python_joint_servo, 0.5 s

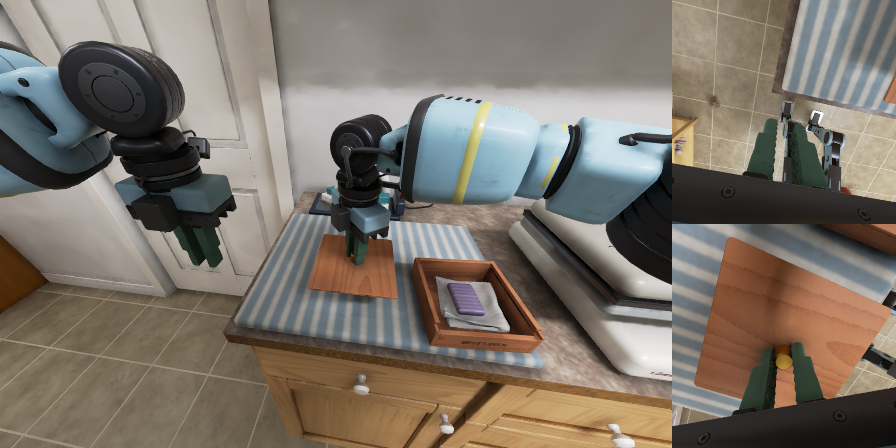R joints 140 4 -102 72 -68 87 -60, 540 21 975, 0 0 -100, -81 -58 0, 17. L joints 143 52 -87 115 112 -103 66, 428 234 1045, 0 1 -100, -1 -100 -1, 15. Torso joints 352. Base. Head 8 35. Camera 216 11 1271, 81 12 -57, 15 -99 0
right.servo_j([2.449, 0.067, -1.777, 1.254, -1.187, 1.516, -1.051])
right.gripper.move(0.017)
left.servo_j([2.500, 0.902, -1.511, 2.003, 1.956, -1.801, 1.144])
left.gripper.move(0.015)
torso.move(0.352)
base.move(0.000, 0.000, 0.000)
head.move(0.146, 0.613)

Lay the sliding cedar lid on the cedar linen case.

right.servo_j([2.449, 0.064, -1.777, 1.250, -1.186, 1.518, -1.053])
right.gripper.move(0.000)
left.servo_j([2.499, 0.903, -1.511, 2.001, 1.956, -1.801, 1.142])
base.move(0.001, 0.001, 0.000)
head.move(0.148, 0.611)
